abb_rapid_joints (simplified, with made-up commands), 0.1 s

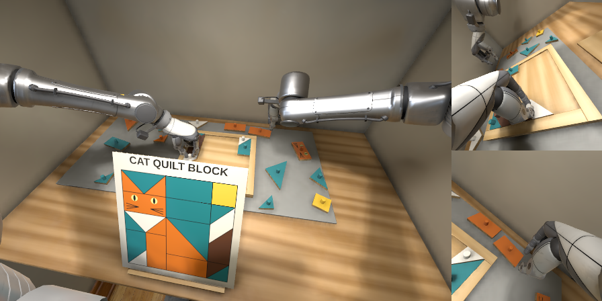R joints 89 43 -97 96 54 -55 83, 752 -70 89, 0 0 -100, 99 10 0, 11, tips 15 31 134, 16 70 136, 7 47 80, -11 43 71. L joints 87 74 -101 118 108 -29 -27, 573 217 51, 0 0 -100, -27 96 0, 0, tips 17 -40 134, 17 -63 136, 7 -49 68, -12 -47 60. Torso joints 637. Base. Camera 136 14 542, 69 11 -71, 16 -99 0
T_ROB_R: MoveAbsJ [89.2,43.3,-96.5,96.4,54.1,-55.5,83.2], v10, fine, tool0;
T_ROB_R: g_MoveTo 11.1;
T_ROB_R: Set_thumb [15.4,31.3,134.4];
T_ROB_R: Set_index [16.2,69.9,135.8];
T_ROB_R: Set_middle [7.1,47.2,80.4];
T_ROB_R: Set_ring [-10.6,43.4,71.2];
T_ROB_L: MoveAbsJ [87.0,73.5,-100.9,118.2,108.2,-28.8,-26.9], v10, fine, tool0;
T_ROB_L: g_MoveTo 0.2;
T_ROB_L: Set_thumb [16.7,-39.7,134.3];
T_ROB_L: Set_index [17.1,-63.3,135.6];
T_ROB_L: Set_middle [6.7,-48.9,68.1];
T_ROB_L: Set_ring [-11.5,-46.9,60.0];
Set_torso [637.3];
Set_base [0.0,0.0,0.0];

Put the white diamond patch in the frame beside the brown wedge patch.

T_ROB_R: g_MoveTo 10.6;
T_ROB_R: Set_thumb [15.5,31.4,134.4];
T_ROB_R: Set_index [16.1,69.7,135.8];
T_ROB_R: Set_middle [7.0,47.3,80.6];
T_ROB_R: Set_ring [-10.6,43.9,71.0];
T_ROB_L: MoveAbsJ [86.8,73.5,-100.9,118.0,108.2,-28.8,-27.1], v10, fine, tool0;
T_ROB_L: g_MoveTo 0.0;
T_ROB_L: Set_thumb [16.7,-38.7,134.3];
T_ROB_L: Set_index [17.0,-64.3,135.6];
T_ROB_L: Set_middle [6.6,-48.9,68.0];
